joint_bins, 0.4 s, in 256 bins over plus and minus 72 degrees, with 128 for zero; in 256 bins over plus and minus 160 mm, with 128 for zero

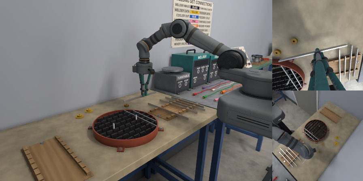R joints 20 -33 54 67 -19 69 -37, 668 48 75, 1 0 -100, 51 -86 1, 11. Torso joints 792. Base. Camera -124 810 440, 72 -63 -30, -66 -75 -1

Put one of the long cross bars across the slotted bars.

127 116 117 147 131 119 182 0 128 128 128 128
